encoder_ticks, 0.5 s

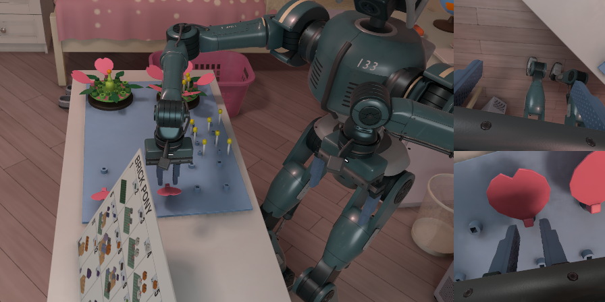R joints 82 32 -91 84 -97 88 -9, 510 -159 48, -3 -5 -100, 88 -47 0, 26. L joints 120 56 -101 109 -70 98 -127, 409 252 257, 0 0 -100, 0 -100 0, 110. Torso joints 355. Base. Camera 1037 584 858, -55 -57 -61, -77 63 10
2981,2409,1014,3008,949,3048,1948,26,3413,2689,899,3290,1254,3163,600,110,355,0,0,2048

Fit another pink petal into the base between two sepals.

2970,2406,999,2998,941,3024,1945,23,3410,2690,898,3293,1251,3159,601,110,357,0,0,2048
